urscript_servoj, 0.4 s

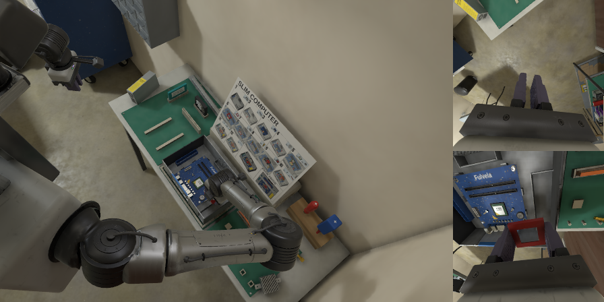R joints 67 56 -114 106 63 -46 -97, 391 -292 130, 2 14 -99, -38 -92 -14, 53. L joints 119 52 -125 131 -84 70 6, 390 231 434, 0 0 -100, -91 -41 0, 12. Torso joints 577. Base. Camera 48 -431 1254, 42 15 -90, 48 -88 8
servoj([1.1638, 0.9814, -1.9972, 1.8568, 1.1068, -0.8035, -1.6914]) # right
rq_move(111) # right
servoj([2.0789, 0.9095, -2.1882, 2.2858, -1.4636, 1.2198, 0.1128]) # left
rq_move(223) # left
set_torso([0.577])
set_base([0.000, 0.000, 0.0000])

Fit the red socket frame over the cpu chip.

servoj([1.0872, 0.6708, -1.9682, 1.6234, 1.0721, -0.9184, -1.5325]) # right
rq_move(136) # right
servoj([2.0786, 0.9103, -2.1881, 2.2864, -1.4638, 1.2189, 0.1129]) # left
